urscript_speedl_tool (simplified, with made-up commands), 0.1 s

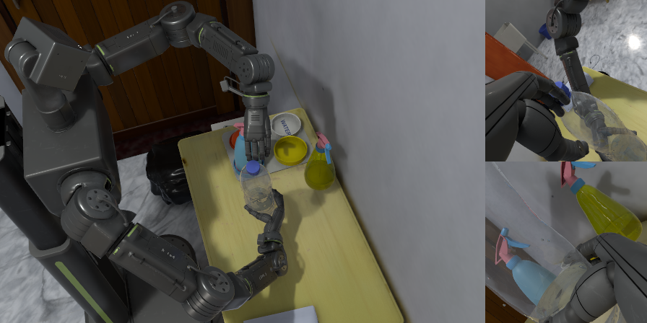R -55 1280 787, -58 -2 81, 81 -6 58, 74, tips 12 -8 103, 18 80 107, 4 79 106, -10 80 103, -23 89 85. L -61 1039 788, -1 100 -1, 4 1 100, 45, tips 13 -12 105, 18 -74 105, 3 -65 105, -11 -67 103, -23 -69 92. Base. Camera 2083, -7 81 58, 100 8 0

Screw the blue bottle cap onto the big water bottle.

right: speedl(in_tool([-0.002, 0.005, 0.003, -0.93, -0.04, 0.03]), a=5)
right: rq_move(67)
right: set_thumb([0.000, 0.000, 0.000])
right: set_index([0.000, 0.000, 0.000])
right: set_middle([0.000, 0.000, 0.000])
right: set_ring([0.000, 0.000, 0.000])
right: set_little([0.000, 0.000, 0.000])
left: speedl(in_tool([0.001, -0.010, 0.006, 0.06, 0.05, -0.99]), a=5)
left: rq_move(115)
left: set_thumb([0.000, 0.000, 0.000])
left: set_index([0.000, 0.000, 0.000])
left: set_middle([0.000, 0.000, 0.000])
left: set_ring([0.000, 0.000, 0.000])
left: set_little([0.000, 0.000, 0.000])
set_base([0.000, 0.000, 0.00])
